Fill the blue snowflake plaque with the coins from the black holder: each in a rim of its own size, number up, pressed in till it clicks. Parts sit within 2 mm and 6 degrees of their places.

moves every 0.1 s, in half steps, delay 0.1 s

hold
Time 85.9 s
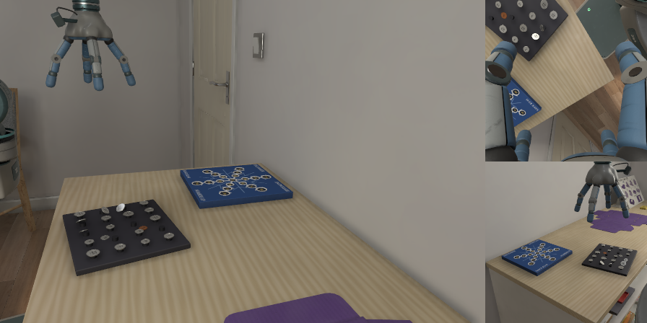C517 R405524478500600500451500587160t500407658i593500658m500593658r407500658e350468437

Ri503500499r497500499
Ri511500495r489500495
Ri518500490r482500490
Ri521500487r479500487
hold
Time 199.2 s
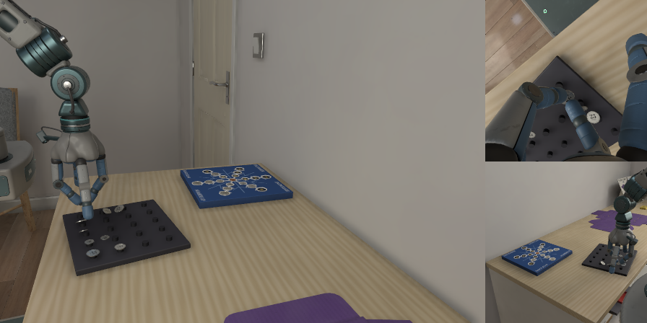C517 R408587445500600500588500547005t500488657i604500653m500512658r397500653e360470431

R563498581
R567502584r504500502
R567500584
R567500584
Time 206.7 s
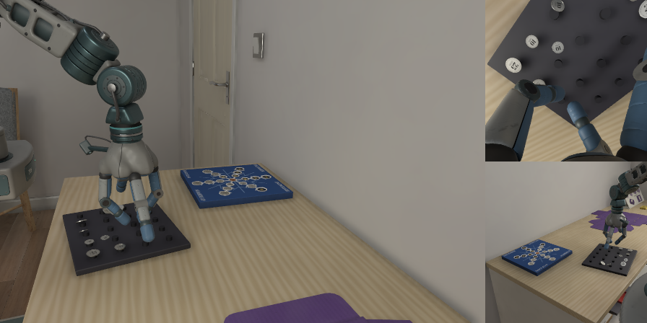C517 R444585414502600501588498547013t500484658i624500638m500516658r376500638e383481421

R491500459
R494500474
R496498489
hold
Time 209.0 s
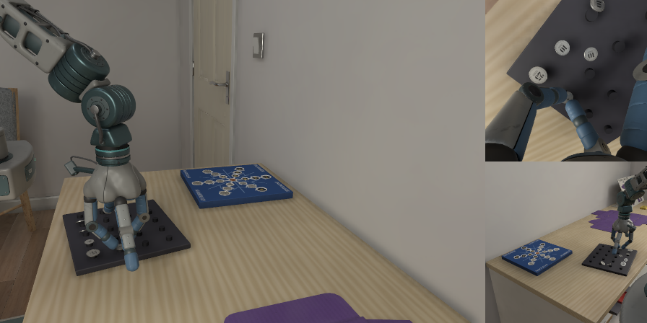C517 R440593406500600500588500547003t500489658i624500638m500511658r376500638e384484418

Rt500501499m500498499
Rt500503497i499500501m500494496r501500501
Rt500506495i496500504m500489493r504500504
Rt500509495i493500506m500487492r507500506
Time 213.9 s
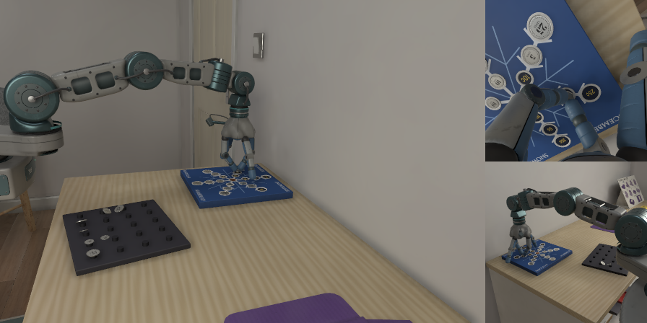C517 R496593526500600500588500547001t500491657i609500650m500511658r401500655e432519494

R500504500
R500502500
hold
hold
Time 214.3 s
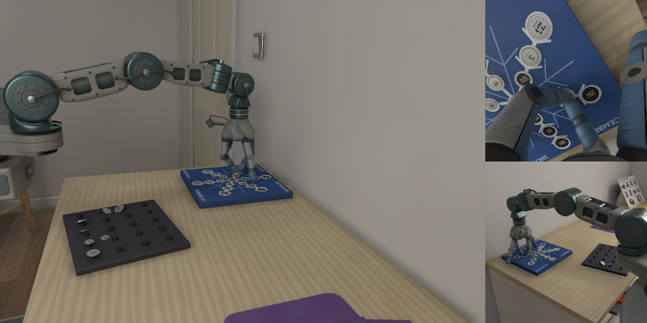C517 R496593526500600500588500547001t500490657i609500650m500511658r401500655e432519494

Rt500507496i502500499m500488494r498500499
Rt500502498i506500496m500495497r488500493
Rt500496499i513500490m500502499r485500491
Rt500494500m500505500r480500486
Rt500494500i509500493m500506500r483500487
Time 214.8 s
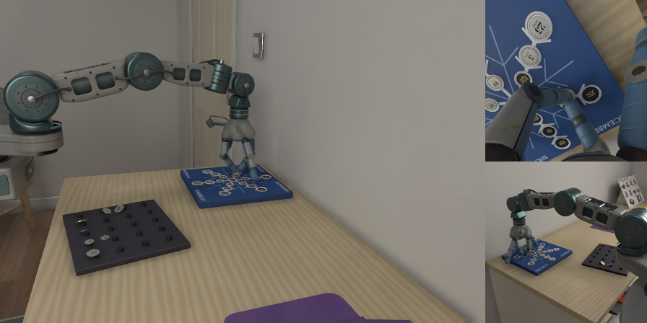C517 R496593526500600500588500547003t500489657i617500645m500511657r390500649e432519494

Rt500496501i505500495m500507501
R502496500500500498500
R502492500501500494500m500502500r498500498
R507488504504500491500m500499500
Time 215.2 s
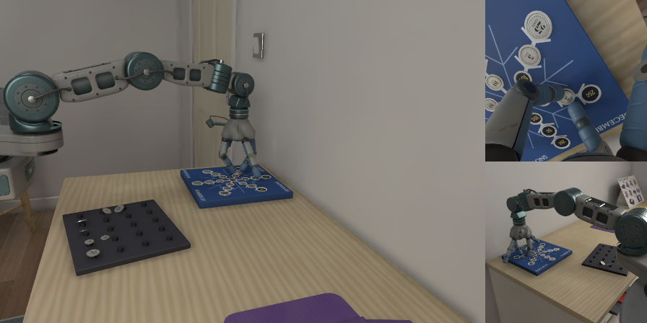C517 R496593526502600500588498547015t500483658i623500639m500518657r376500638e431517494

R515492508507500487500
R517498508507500487500t500501500
R509508504
R500516500e499510494
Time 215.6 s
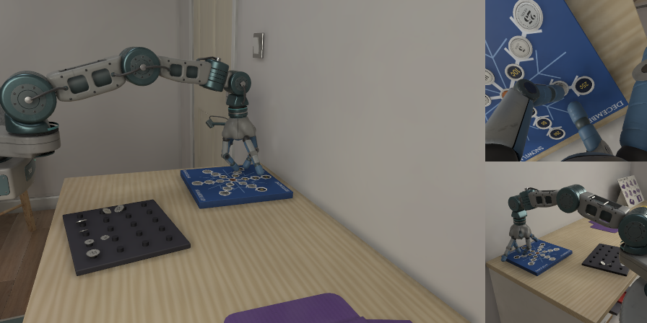C517 R499592527509599504588490546013t500484658i624500639m500516657r376500638e430516492

R492524498
R492526498
R496524499t500496502
Rt500494503
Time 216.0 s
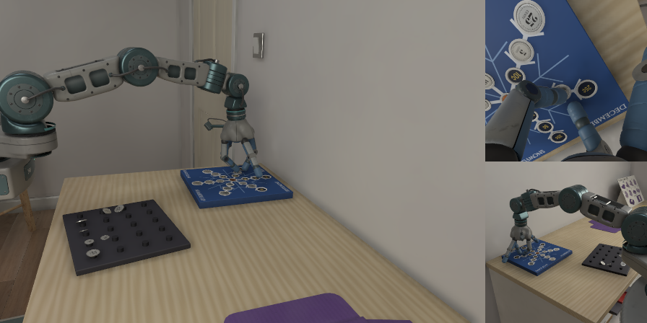C517 R498594526510599504588489546008t500489655i624500639m500516657r376500638e429516490

Rt500492504
Rt500491505
R501510502t500490505
R500498502500498500500t500489506
R493480494t500489506
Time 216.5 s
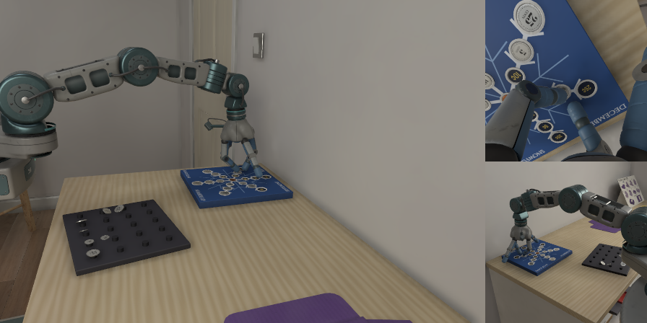C517 R498593527510599505588489547010t500487656i624500639m500516657r376500638e429515490

R484464480500498502500t500490505
R474462455500496502500t500498501
R457478428500496502500t500504497
R445492411499496504500t500506497
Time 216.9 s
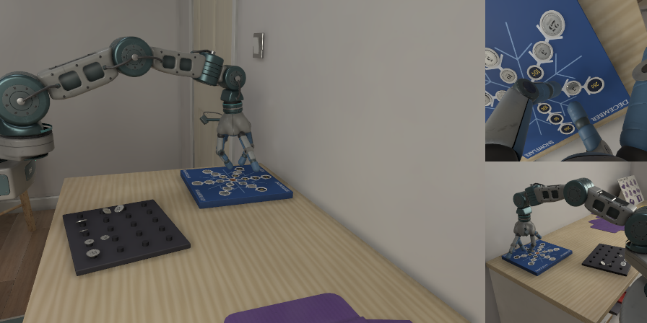C517 R493587518509600504587490549018t500479660i624500638m500516657r376500638e425506482

R442496406499496504500e459458422
R444500409499496504500
R444500409499496504500
R444500409499496504500
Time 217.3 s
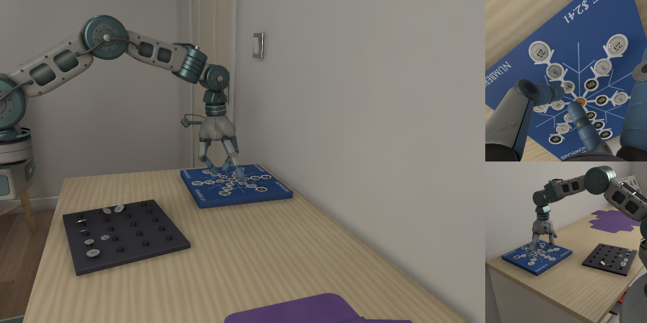C517 R480587498507600504585492551014t500484658i624500638m500516657r376500638e415497466

R444500409497496503500
R444500407497496503500
R444500409
R444500409499496504500
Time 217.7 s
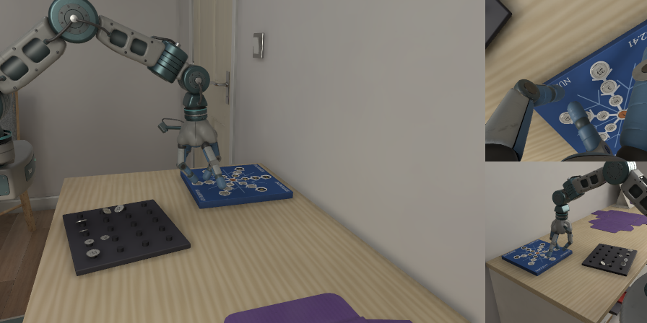C517 R468587478506600503584493554013t500484658i624500638m500516657r376500638e404489453

R444500409499496504500e454480444
R444502409499496504500e453482446
R444500409497496503500e450484449
R444500409497496503500e452484452
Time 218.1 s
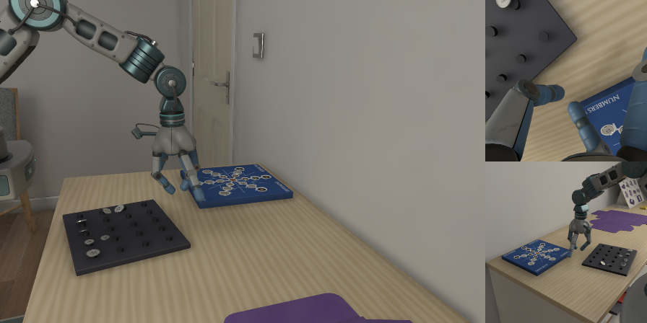C517 R456587459504600502582495557013t500484658i624500638m500516657r376500638e393485441

R444500409e455480454
R444502409499498504500e457480457
R445500409499496504500e457484457
R444500407497496503500e456490459
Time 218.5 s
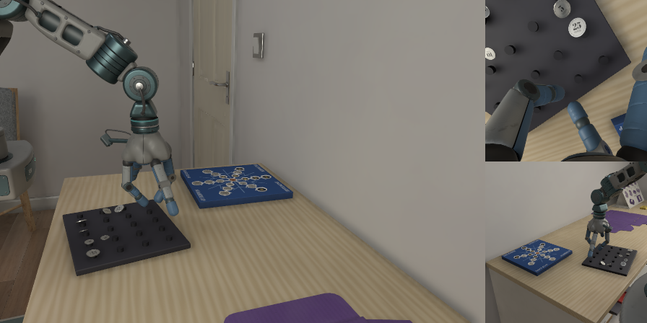C517 R445587442503600502581497558013t500484658i624500638m500516657r376500638e386481434

R442500408497496503500
R448502416
R457500428500496502500
R468500445
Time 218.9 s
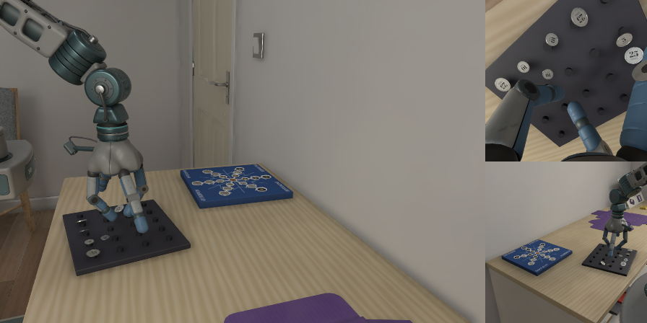C517 R433587421501600501579498561013t500484658i624500638m500516657r376500638e375478424

R478500464498498501500
R488500483
R496500493
hold
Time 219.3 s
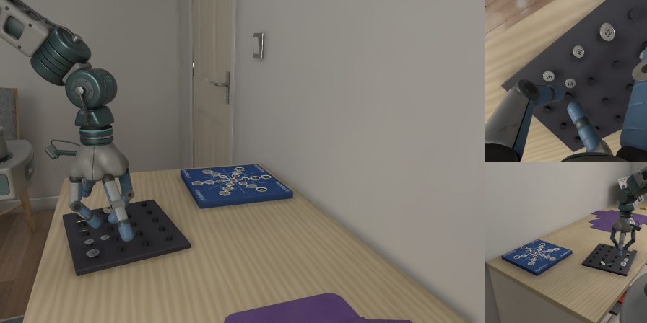C517 R430587416501600500579499562013t500484658i624500638m500516657r376500638e372478422

hold
hold
R496512509
R492524517
R494530515500500502500
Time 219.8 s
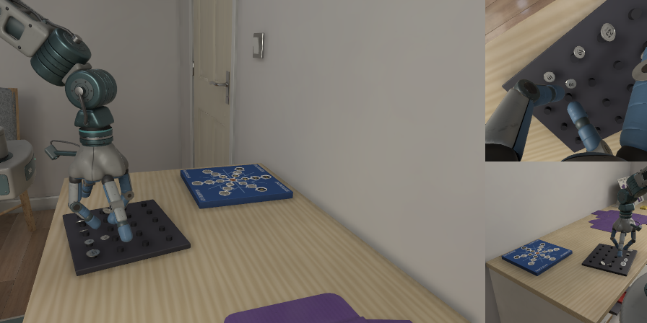C517 R429588417501600500579500562013t500484658i624500638m500516657r376500638e373478422

R499528506
R500522500
R498516500
R500510502
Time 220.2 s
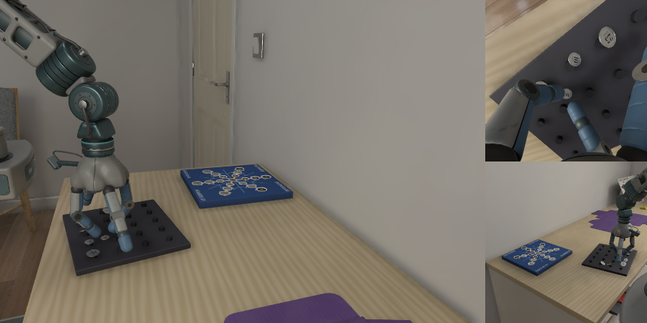C517 R428594418500600500579501562013t500484658i624500638m500516657r376500638e376480423

R500508502
R500504500
hold
hold
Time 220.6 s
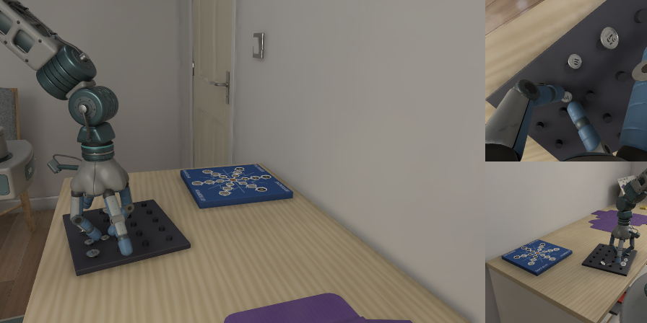C517 R428596418500600500579500562013t500484658i624500638m500516657r376500638e377480423

Rt500505500m500495500
hold
Rt500505500m500495500
Rt500505500m500495500
Rt500505500m500495500
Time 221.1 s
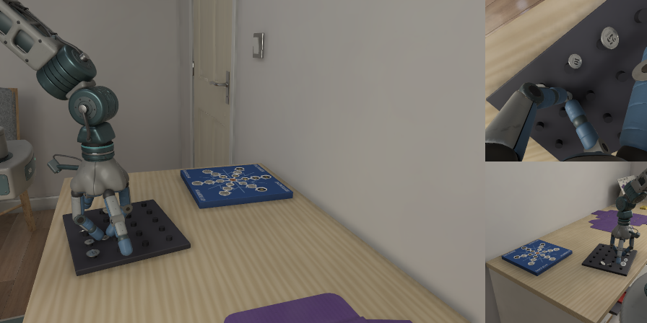C517 R428596418500600500579500562002t500490658i624500638m500511657r376500638e377480423

Rt500505500m500495500
Rt500503498m500496498
Rt500505496i498500502m500492495r504500503
Rt500508494i494500505m500488492r507500506
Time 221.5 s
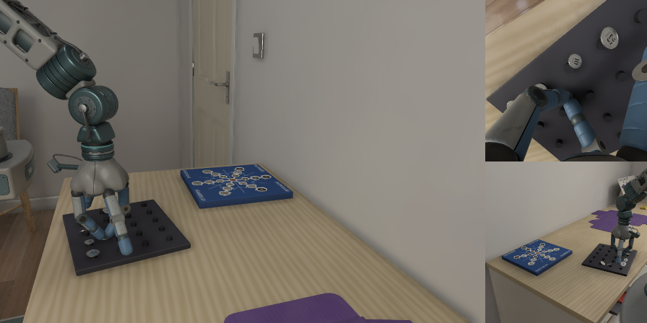C517 R428595418500600500579500562000t500492658i623500639m500509658r377500638e377480423

Ri493500506
Ri493500506r507500505
Ri493500505m500487493r507500505
Ri493500505r507500505
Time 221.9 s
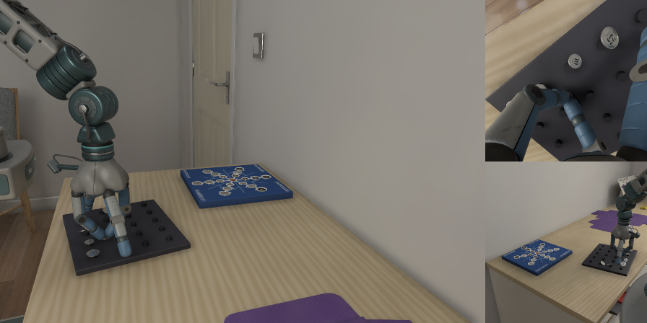C517 R428596418500600500579500562000t500492657i617500645m500509657r384500644e377480423

Ri493500505r507500505
Ri493500505r507500505
R500494500i493500505r507500504
R500480500i495500503r507500504
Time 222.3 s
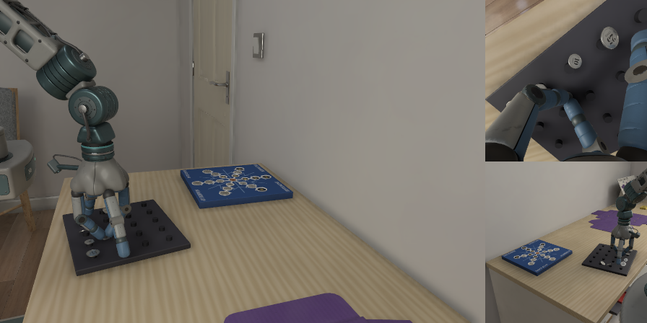C517 R428595418500600500579500562000t500492657i609500650m500509658r392500650e377480423

R506464510i499500501r508500504
R514456526
R529464550i500500499r506500503
R546480575i502500499
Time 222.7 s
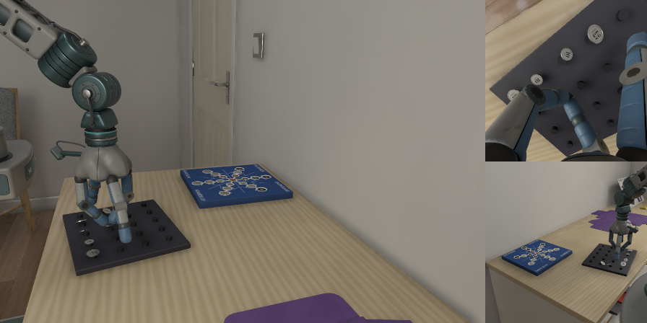C517 R430588422500600500579500562000t500492657i606500652m500509658r400500654e374478424

R556494591e540514538
R559500596i497500501
R556500595i499500500
R558500596
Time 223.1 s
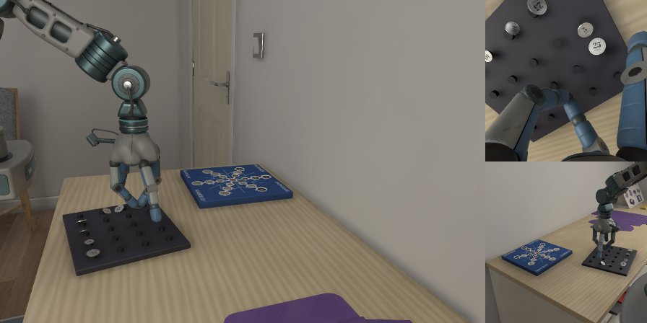C517 R444586444499600499579501562000t500492657i605500653m500509658r402500656e385481434

R557502598i497500502
R558500596i494500503
R558500596500500498500
R558500596i498500501
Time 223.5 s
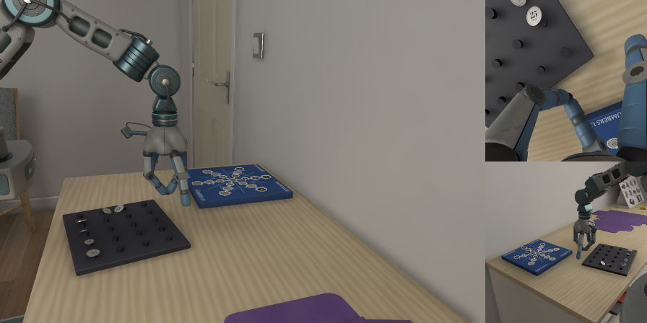C517 R456587464499600499579501562000t500492657i601500655m500509658r403500656e397485445

R558500596i498500501e549536555
R558500596i497500501e548538557
R558500596
R559502598
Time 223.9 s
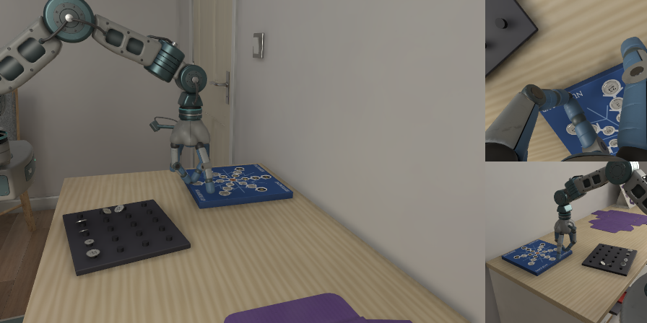C517 R467586482500600499579501561000t500492657i598500655m500509658r403500656e405491455

R558502596
R556502595
R551504588
R544508574
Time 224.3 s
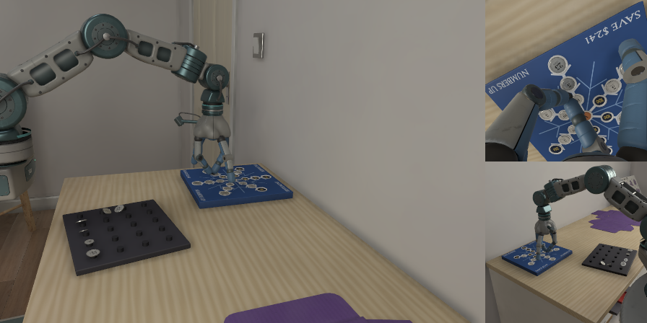C517 R480587505499600499579501562000t500492657i597500656m500509658r403500656e419501473

R534510555
R522510536
R511506521
hold
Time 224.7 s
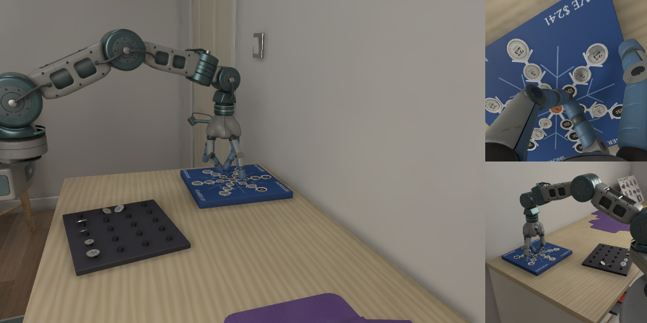C517 R485589514499600499579501562000t500492657i597500656m500509658r403500656e424506481

hold
hold
hold
R500510500
R500520498
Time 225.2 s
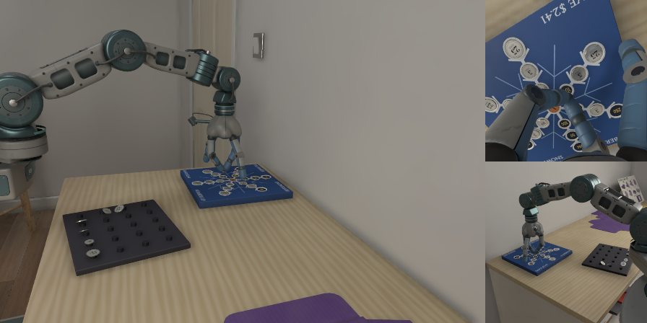C517 R486589514500600500579500562000t500492657i597500656m500509658r403500656e424506481

R500520498
R500514498
R500510500
R500508500
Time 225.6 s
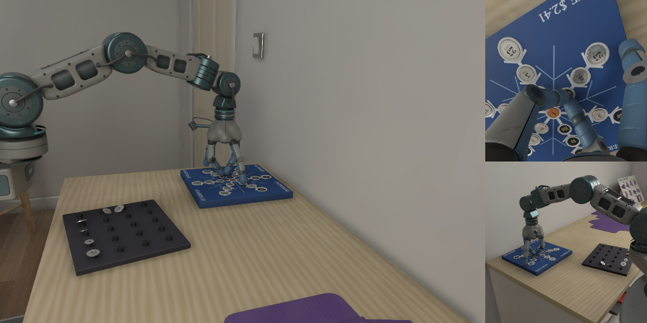C517 R486593514500600500579500562000t500492657i597500656m500509658r403500656e424508481

hold
hold
Rt500507497i503500499m500490494r498500499
Rt500501499i512500493m500497497r488500494
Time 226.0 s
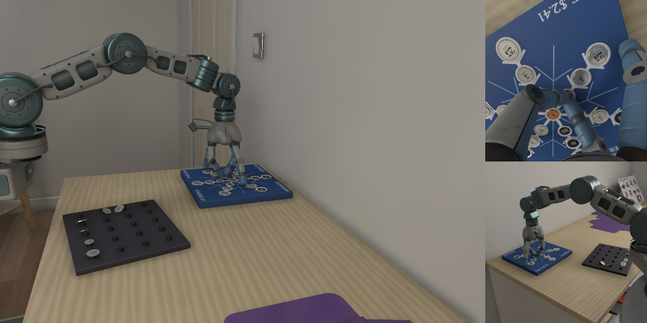C517 R486593514500600500579500562000t500492657i597500656m500509657r403500656e425508481

Rt500495500i517500490m500504499r481500489
Rt500492500i520500487m500507500r480500487
Rt500492501i518500487m500508501r486500490
Rt500493501r489500491
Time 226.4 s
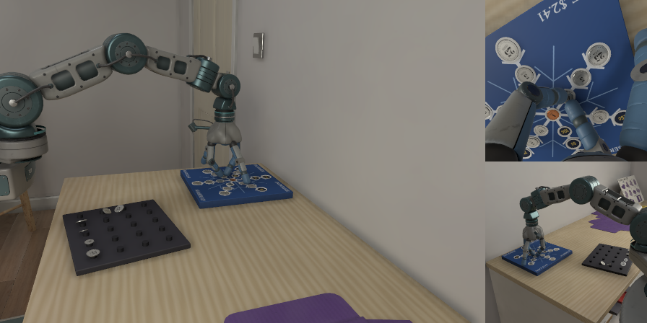C517 R486594514500600500579500562009t500485657i617500644m500514657r383500644e425508481

Rt500498501m500503501
hold
R500496500502500499500t500501500
R501492502503500497500
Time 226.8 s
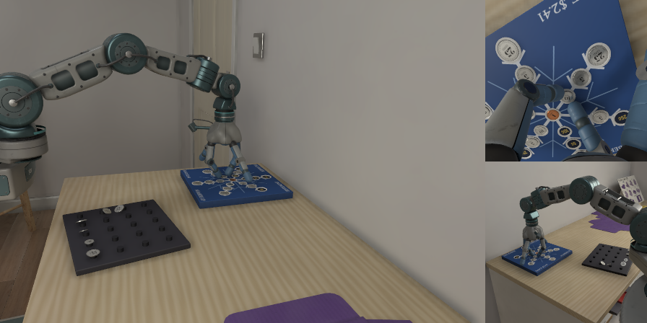C517 R486593514500600500579500562014t500483658i623500639m500517658r376500639e424508481

R507490506506500491500m500499500
R513492513509500488500e487496485
R514500511509500490500
R507508506506500493500
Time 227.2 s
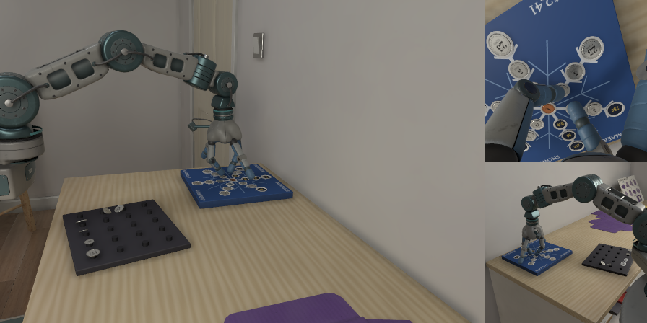C517 R488592515507600505579492561013t500484657i624500638m500516658r376500638e423506479

R500516502
R492522498
R493526496
hold
